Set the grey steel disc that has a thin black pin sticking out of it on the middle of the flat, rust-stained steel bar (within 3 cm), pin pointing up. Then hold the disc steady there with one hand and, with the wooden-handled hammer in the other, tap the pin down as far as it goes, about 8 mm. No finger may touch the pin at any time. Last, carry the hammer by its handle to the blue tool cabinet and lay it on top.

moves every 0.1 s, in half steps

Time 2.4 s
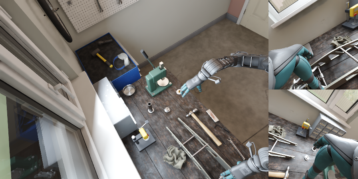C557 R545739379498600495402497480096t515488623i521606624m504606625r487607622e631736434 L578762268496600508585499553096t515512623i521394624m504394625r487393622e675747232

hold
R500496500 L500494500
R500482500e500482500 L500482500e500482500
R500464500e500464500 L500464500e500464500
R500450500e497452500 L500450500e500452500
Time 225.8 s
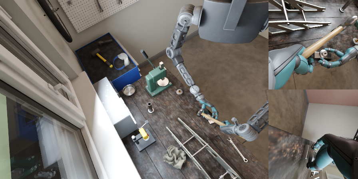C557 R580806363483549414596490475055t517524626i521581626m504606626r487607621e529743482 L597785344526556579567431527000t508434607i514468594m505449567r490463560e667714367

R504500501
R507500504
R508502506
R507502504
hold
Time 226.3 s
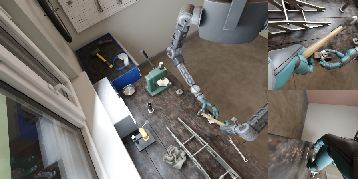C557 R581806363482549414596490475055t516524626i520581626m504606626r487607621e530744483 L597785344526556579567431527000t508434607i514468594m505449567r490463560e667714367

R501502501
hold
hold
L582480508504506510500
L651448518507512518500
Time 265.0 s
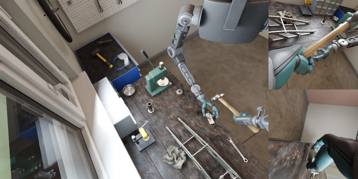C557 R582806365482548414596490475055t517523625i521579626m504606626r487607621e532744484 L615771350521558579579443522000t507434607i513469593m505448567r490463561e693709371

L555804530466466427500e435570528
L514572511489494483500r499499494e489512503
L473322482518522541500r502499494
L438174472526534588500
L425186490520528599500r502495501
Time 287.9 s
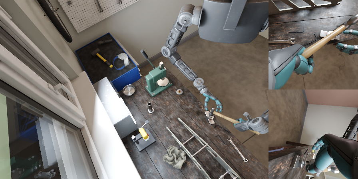C557 R587797373483549414596490475065t517516625i521587625m504606626r487607621e520740485 L623795349529562573559428537000t507434607i513469593m505449567r491464560e691712372

hold
hold
L500488497
R500500497 L497478497
R497504492 L487466496501500507500
R494510483 L473462496503500508500
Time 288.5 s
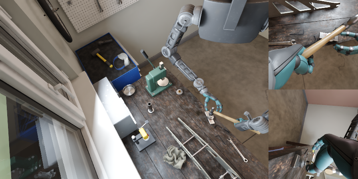C557 R587798372482549414596490475065t517516625i521587625m504606626r487607621e520740485 L622790349528562573560429537000t507434607i513469593m505449567r491464560e692711371

R491520472 L450466493504502510500
R490526465 L432476492506502511500
R490530467 L422486490507502513500
R493528479 L425492490507502513500
R497522489 L442496493504502510500
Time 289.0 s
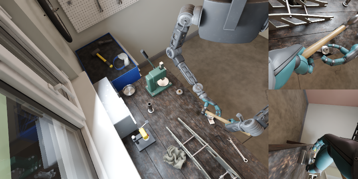C557 R585804364483549414596490475065t517516625i521587625m504606626r487607621e529743483 L605786347526561575565431533000t507434607i513469593m505449567r491464560e680713368

R497516494 L460496494503502508500
R499508496 L483498497
hold
hold
hold
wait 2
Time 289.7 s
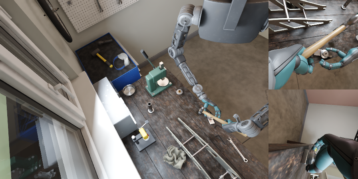C557 R585806364482549414596490475065t517516625i521587625m504606626r487607621e533744483 L601786346526561575566432532000t507434607i513469593m505449567r491464560e675713368

L578492504501504504500e569486507
L639462508504510513500
L591350503511520548500
L484270496516528578500
L477426494506508528500e514484494
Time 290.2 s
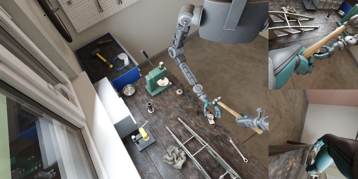C557 R585806364483549414596490475066t516516625i521587625m504606626r487607621e533744483 L614760347518563576585451520000t507434607i513469593m505449567r491464560e696706370

Rt501500500 L550678507491480449500
L581830532476458414500r499497498
L557802539464460431500r498497499
L513572510489490486500r498496500e489516509
L474326477520524540500r498497498e537450474
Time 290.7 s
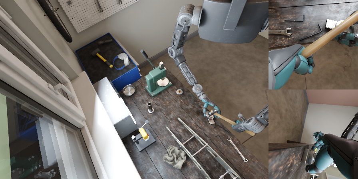C557 R584806364482549414596491475066t517516625i521587625m504606626r487607621e533744483 L625807352528562573553426542000t507434607i513470593m505448568r490463561e688716374

L435178458528542582500r499498497e555422465
L421190478523540593500r500498495
L479418499507510527500
L551678511491478446500
L579828531476458414500r502500496e452568526
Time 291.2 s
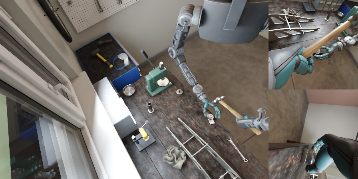C557 R585806363482548414596490475066t517516625i521587625m504606626r487607621e533744483 L619774347523562575576440526000t507434607i513469593m505448567r489462561e694708370

L558802538466460432500r502500495
L514570508489492486500r503499494
L473326479520524540500r502499493
L433178459527542581500e556422466
L421190478523540593500r498498497e538438473
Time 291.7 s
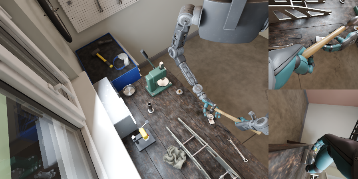C557 R585806364483548414596490475066t517516625i521587625m504606626r487607621e533744483 L619776347524562575574439527000t508434607i514469593m505449568r493465559e694708370

L477418497509512528500
L550678510491478449500
L579828531476456414500r498497499
L559802539464460431500e443574531
L511570511489492486500r498496500
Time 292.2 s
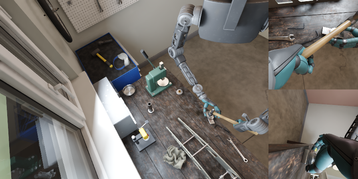C557 R585806364482549414596491475066t517516625i521587625m504606626r487607621e533744483 L625807351529563572553427543000t507434607i513470592m505448567r490463561e688716373

L476348476518522532500r499497498
L450318462520524537500r500498497
L431416479i495504490r502498495
L402494499503498506500
L388508496500494503500r501500496
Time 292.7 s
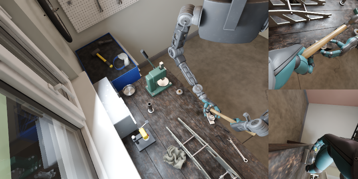C557 R585806364482549414596491475066t517516625i521587625m504606626r487607621e533744483 L611785347527560575567432531000t507434607i513469593m505449568r490462561e684712369

L421502492r500500494
L467500496r500499493
Lr500499493
hold
Lr500499493
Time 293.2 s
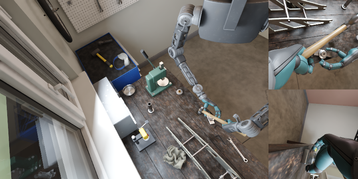C557 R585806364482549414596490475066t517516625i521587625m504606626r487607621e533744483 L601786346525561575566432533000t507434607i513469593m505449568r490463560e675713367

R504498499
R507496499
hold
hold
hold
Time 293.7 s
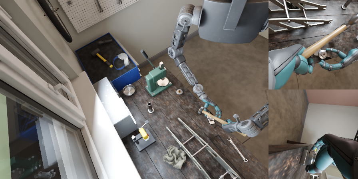C557 R585805364482549414596490475066t517516625i521587625m504606626r487607621e532744483 L601786346525561575566432533000t507434607i513469593m505449568r490463560e675713367

R501488496
R500478494
R500472489
R503478489
R503488492
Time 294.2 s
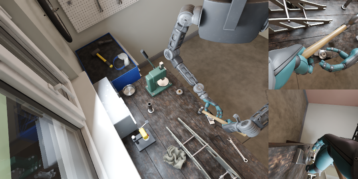C557 R586801362482549414596490475066t517516625i521587625m504606626r487607621e524742477 L601786346525561575566432533000t507434607i513469593m505449568r490463560e675713368

hold
R500500500
hold
L501498499
R501498501 L511500494500504503500
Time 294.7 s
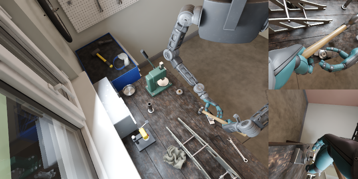C557 R586800362483549414596490475066t517516625i521587625m504606626r487607621e523742476 L602786346525561575566432532000t507434607i513469593m505449568r490463560e675713368

R503496506 L525502489500508500500
R503496511 L549504479500512494500
R506494517 L566508473500518492500e508482489
R509492523 L572512473499520490500
R507490524 L564516476499518493500
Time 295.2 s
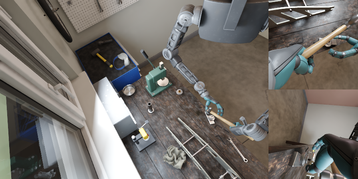C557 R588799366483549414596490475066t517516625i521587625m504606626r487607621e522741478 L616788340540559570564427525000t507434607i513469593m505449568r490463560e677710366

R504492524e486496511 L541520484499510496500
R506492520e489496509 L520524491500506500500
R504494513e494498506 L506520497
R503496508 L501512499
L500504500
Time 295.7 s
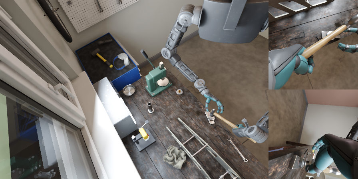C557 R589797370483549414596490475066t517516625i521587625m504606626r487607621e519740481 L621793339545559568563426523000t507434607i513469593m505449568r490463560e675711366

hold
hold
L499498499
L499498499503500503500
L499490499
R499500499 L497480500
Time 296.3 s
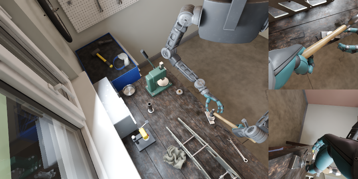C557 R589797370483549414596490475066t517516625i521587625m504606626r487607621e519740481 L621792339545558568562425523000t507434607i513469593m505449568r490463560e675711366

R497506492 L490468499503500506500
R494512483 L476464499504500507500
R493520470 L453468499507500510500
R490528462 L435478500509502511500
R490530465 L425486499510502513500
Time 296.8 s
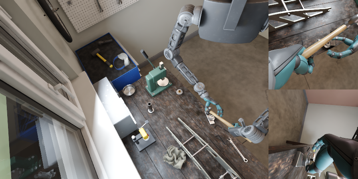C557 R587802363483548414596490475066t517516625i521587625m504606626r487607621e524742479 L610786339543557570566427520000t507434607i513469593m505449568r490463560e671710364

R493528473 L429494500509502511500
R494522483 L445498502507502510500
R497514489 L463498500
L483496497503500506500
hold
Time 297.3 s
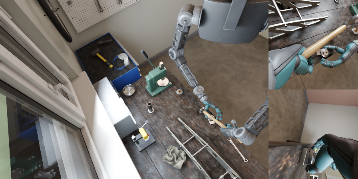C557 R586806360482548414596491475066t517515625i521587625m504606626r487607621e534745479 L600785339541557571569429516000t507434607i513469593m505449568r490463560e658710364

hold
R500500500
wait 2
Rt501508500i500493500
Rt502515499 L500498500
Rt503519498
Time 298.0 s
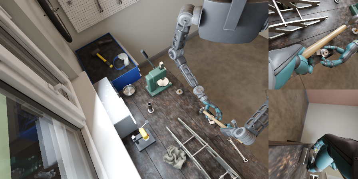C557 R586806360482548414596491475056t516522625i521581625m504606626r487607621e533744479 L600785339541557571569429516000t507434607i513469593m505449568r490463560e659710364

Rt504517498
hold
Rt503510498i500493500
Ri500488500
Ri500486499
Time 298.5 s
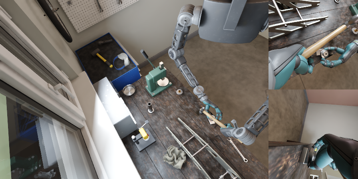C557 R586806360482548414596491475052t517528625i521584626m504606626r487607621e533744479 L600785339541557571569429516000t507434607i513469593m505449568r490463560e659710364

Ri500487499
Ri500488499
hold
hold
R492500506
R484500510
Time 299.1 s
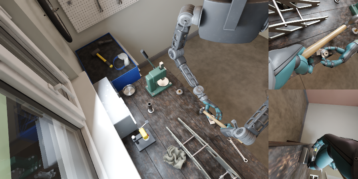C557 R585806361483548414596490475053t517527625i522583626m504606626r487607621e533744479 L600785339541557571569429516000t507434607i513469593m505449568r490463560e659710364

R479500513
R482502510
hold
R496502501
hold
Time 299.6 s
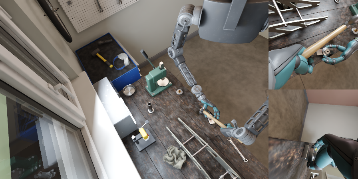C557 R582806362482548414596490475053t518527625i522583626m504606626r487607621e532744482 L600785339541557571569429516000t507434607i513469593m505449568r490463560e659710364

hold
Rt499491500i500502500
Rt498485499i500503500
Ri500504500
Ri500502500
hold
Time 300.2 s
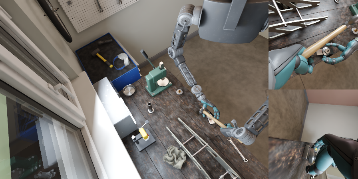C557 R582806362482549414596491475068t516513624i522586626m504606626r487607621e532744482 L600785339541557571569429516000t507434607i513469593m505449568r490463560e659710364

Ri500499500
hold
Ri499499500
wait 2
R508500503 L571472497509504511500
R514500506 L624426497520510525500e636482497
L581320504533516558500e636464494
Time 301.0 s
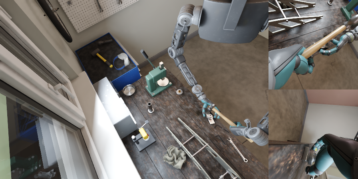C557 R585806363483549414596490475069t516512624i521585626m504606626r487607621e533744483 L616776339539555574576435508000t507434607i513469593m505449568r490464560e672709364

R506498500 L483258514538516581500
Rt500499500 L479426501513504527500
Rt500498500 L548678489479486448500
L576826503453472411500r500498498e446556526
L557814517440472421500r500497499e434564535
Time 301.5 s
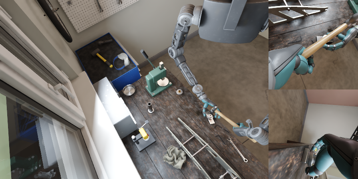C557 R584806363482549414596491475070t516510624i521585626m504606626r487607621e533744483 L621795340543556570564426520000t507434607i513470593m505448567r490464560e675711366

L516596504477492477500r500496500e484518510
L479348487530514538500
L446188480553528583500r500498497
L421164503551528602500r500499495e554446477
L467366507521512547500
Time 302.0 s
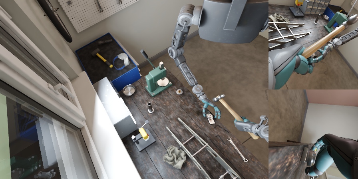C557 R584806363482549414596490475071t516510624i521585626m504606626r487607621e533744483 L610751341529556578591458497000t507434607i513469593m505449568r490462561e681706363

L538632490484490462500
L574810497457472412500r500500496
L561836515439468414500r499499495e429570537
L524646510469488466500r499499495
L487390490520512528500i496503491r499499494
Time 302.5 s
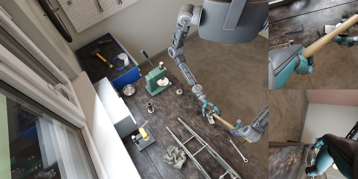C557 R584806364482549415596491475071t516510624i521585626m504606626r487607621e533744483 L621801341544557569560424525000t507434607i513470592m505448568r490464560e670715368

L463300475534518542500
L443386486i495504490r500498495
L415494509503500503500
L393536517493496493500
L408528507492496494500r501497499
